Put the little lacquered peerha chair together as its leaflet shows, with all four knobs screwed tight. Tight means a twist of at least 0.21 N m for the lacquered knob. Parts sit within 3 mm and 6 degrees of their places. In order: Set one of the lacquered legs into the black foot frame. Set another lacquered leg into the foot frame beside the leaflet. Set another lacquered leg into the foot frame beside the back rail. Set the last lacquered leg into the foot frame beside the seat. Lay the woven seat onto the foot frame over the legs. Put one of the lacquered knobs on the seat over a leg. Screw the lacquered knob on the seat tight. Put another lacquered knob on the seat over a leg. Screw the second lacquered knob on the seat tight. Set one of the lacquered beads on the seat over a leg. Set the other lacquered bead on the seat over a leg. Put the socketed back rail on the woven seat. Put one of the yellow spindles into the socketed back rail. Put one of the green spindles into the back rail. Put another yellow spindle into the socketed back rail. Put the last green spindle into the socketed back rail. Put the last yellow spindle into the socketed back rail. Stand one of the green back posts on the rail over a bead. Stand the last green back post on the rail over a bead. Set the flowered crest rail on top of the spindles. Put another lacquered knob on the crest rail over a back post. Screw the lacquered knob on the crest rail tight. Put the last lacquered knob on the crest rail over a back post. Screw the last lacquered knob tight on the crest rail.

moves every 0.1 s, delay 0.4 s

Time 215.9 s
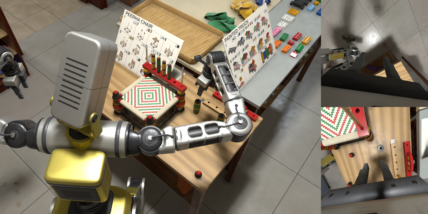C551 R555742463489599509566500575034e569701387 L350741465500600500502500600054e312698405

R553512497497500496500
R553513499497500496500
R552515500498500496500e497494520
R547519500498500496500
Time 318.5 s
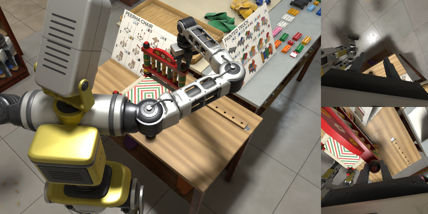C551 R528718480500600500599500515030e560666415 L350706465500600500502500600054e312664405

R500500500500555500500
R500500500500555500500e500496499
R500500500500556500500
R500500500500556500500
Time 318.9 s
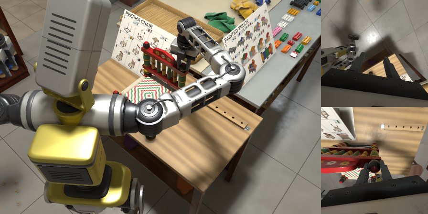C551 R528718480500600500579500438030e560666415 L350706465500600500502500600054e312664405

R500500500500554500500
R500500500500547500500
R500500500500537500500
R500500500500522500500
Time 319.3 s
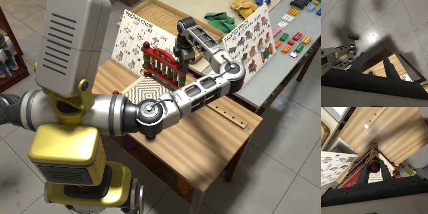C551 R528718480500600500509500400030e560665415 L350706465500600500502500600054e312664405

hold
hold
hold
R500500500500490500510
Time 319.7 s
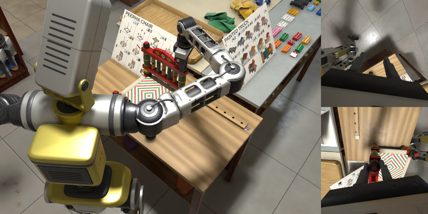C551 R528719480500600500450500414030e560666415 L350706465500600500502500600054e312664405

R500500500500479500500e500498500
R500500500500464500500
R500500500500452500500
R500501500500446500500e500501500
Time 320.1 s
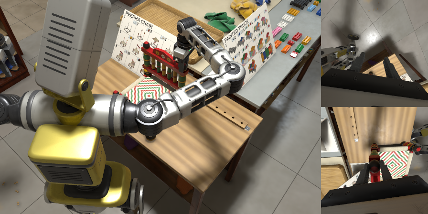C551 R528719480500600500448500414030e560666415 L350706465500600500502500600054e312664405

R500500500500445500500
R500500500500444500500
R500500500500444500500e500500500
R500500500500445500500
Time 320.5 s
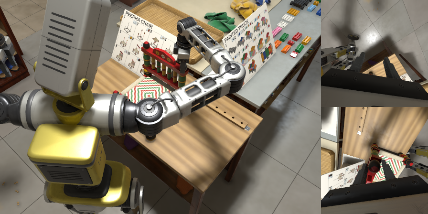C551 R528719480500600500503500400040e560666415 L350706465500600500502500600054e312664405

R500500500500445500500
R500501500499445500500e499498501
R500500500500445500500
R499499500500445500500
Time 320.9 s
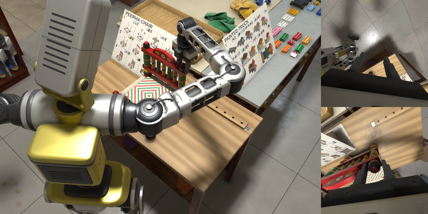C551 R528719480500600500575500434040e560666415 L350706465500600500502500600054e312664405

R500500500500444499500
R500500501500444499500
R500500500500445500500e500499500
R500500500500445500500
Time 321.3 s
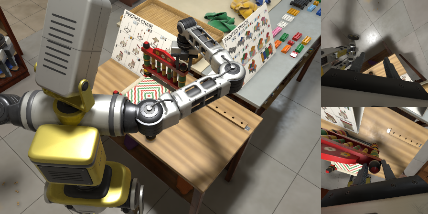C551 R528719480500600500600500508040e560666415 L350706465500600500502500600054e312664405

R500500500500445500500
R500501499500445500500
R500500500500445500500e500499500
R500500500500444500500
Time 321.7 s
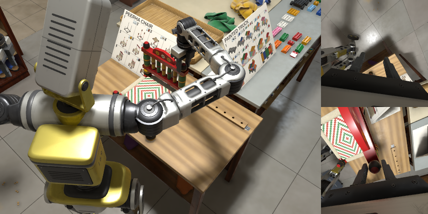C551 R528718480500600500563500578040e560666415 L350706465500600500502500600054e312664405

R500500500500446500500
R500500500500453500500
R500500500500463499500
R500500500500478499500
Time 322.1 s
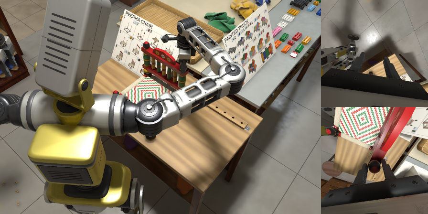C551 R528719480500600500487500599040e560667415 L350706465500600500502500600054e312664405

R500500500500492500500
hold
hold
R500500500500510500460e500495499
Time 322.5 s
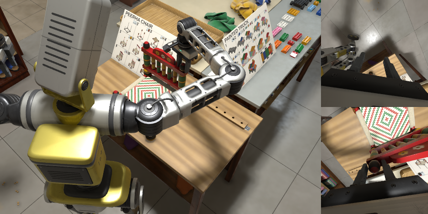C551 R528719480501600500431500573040e560668416 L350706465500600500502500600054e312664405

R500500500500522500500
R500499501500536500500
R500499500500548500500
R500499500500554500500
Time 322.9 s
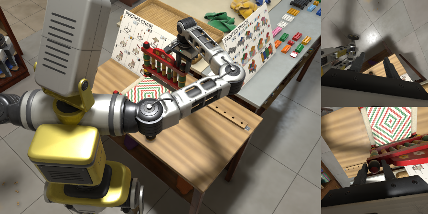C551 R528719480500600500430500571035e560667415 L350706465500600500502500600054e312664405

R500499500500555500500
R500499500500555500500e500498500
R500499500500556500500
R500499500500556500500
